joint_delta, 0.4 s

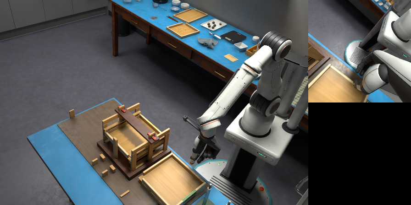R joints 17 11 129 -20 62 155, 423 -139 111, 41 -6 -91, -91 10 -41, 26, tips 22 43 176, 33 90 178, 9 90 178, -14 57 93, -30 55 85. Torso joints 580. Base. Camera 1330 203 1255, -63 -43 -65, -61 79 7

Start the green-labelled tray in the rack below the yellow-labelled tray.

R455573435522520565501t500500500i500499501m500499500r500500499l500500500 B500500500
